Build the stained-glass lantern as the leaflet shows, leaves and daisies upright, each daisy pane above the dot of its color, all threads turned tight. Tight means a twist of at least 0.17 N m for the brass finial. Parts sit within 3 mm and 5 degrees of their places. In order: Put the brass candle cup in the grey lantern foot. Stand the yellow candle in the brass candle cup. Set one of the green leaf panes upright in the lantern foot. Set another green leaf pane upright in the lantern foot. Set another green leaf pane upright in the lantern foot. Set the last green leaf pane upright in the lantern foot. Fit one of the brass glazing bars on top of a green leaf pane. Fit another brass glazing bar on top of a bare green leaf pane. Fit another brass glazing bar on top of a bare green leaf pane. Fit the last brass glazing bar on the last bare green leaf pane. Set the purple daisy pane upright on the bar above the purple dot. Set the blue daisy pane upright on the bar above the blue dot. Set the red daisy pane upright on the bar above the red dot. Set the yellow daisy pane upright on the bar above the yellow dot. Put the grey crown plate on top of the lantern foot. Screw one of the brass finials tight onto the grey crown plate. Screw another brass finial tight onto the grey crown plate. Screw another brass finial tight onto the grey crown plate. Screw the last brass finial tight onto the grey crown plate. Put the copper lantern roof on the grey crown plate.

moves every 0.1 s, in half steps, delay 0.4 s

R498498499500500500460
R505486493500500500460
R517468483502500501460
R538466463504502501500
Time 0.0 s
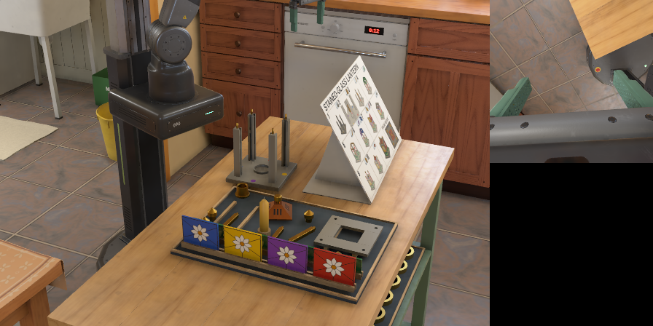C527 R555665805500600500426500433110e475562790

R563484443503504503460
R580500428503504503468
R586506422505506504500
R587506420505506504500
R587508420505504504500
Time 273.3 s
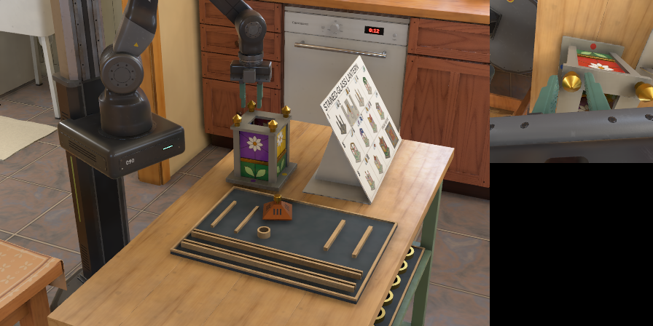C527 R510696716500600500600500508034e455563722

R498500499
hold
hold
R498500499500526500500
R498500499500570500500
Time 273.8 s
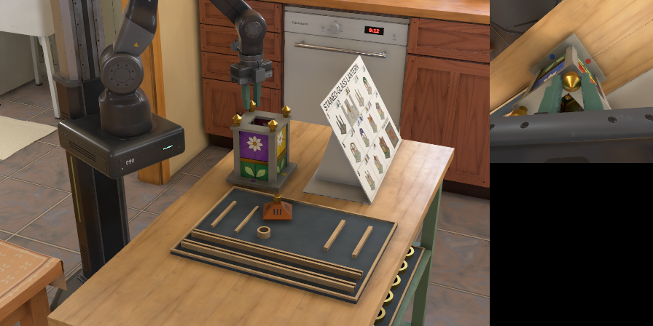C527 R510696716500600500582500557024e455563722

R498500499500602500500
R498500499500614500500
R498500499500616500500
R498500499500614500500
R498500499500614500500
R498500499500614500500
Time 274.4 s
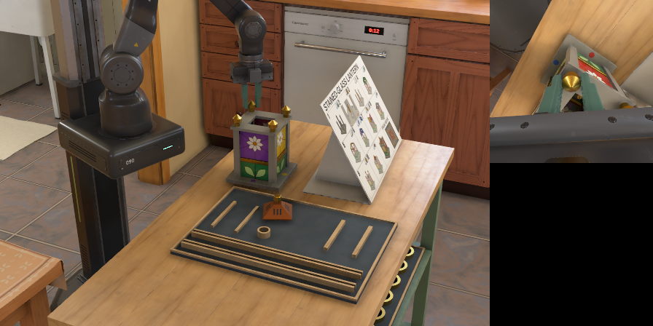C527 R510696716500600500599500516024e455563722

R498500499500614500500
R498500499500616500500
R498500499500616500500
R498500499500614500500
R498500499500614500500
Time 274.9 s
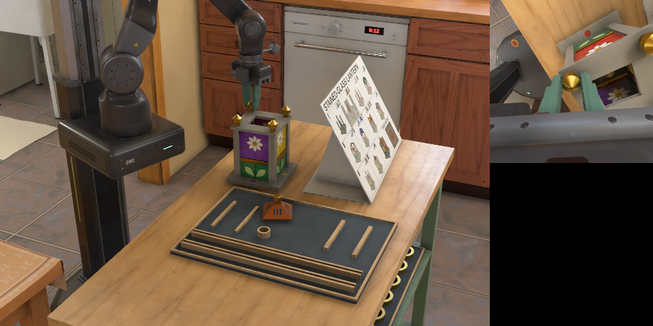C527 R510696716500600500562500421024e455563722

R498500499500616500500
R498500499500616500500
R498500499500614500500
R498500499500614500500
R498500499500616500500
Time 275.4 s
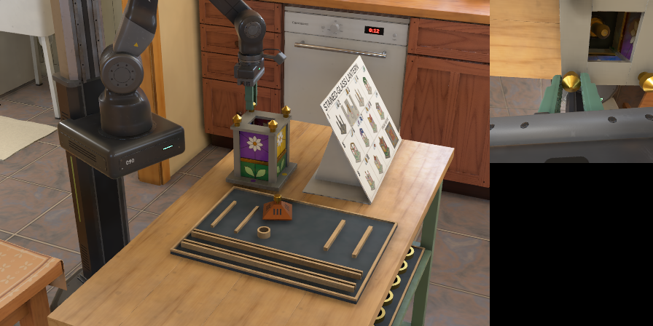C527 R510696716500600500461500408024e455563722

R498500499500616500500
R498500499500614500500
R498500499500614500500
R498500499500614500500
R498500499500590500500
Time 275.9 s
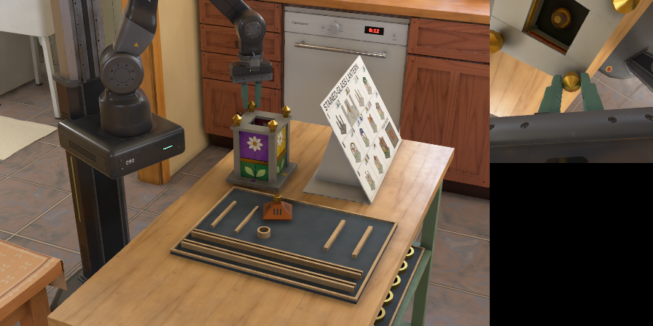C527 R510696716500600500400500490024e455563722

R498500499500544500500
R498500499500512500500
hold
hold
R498500499500500500510
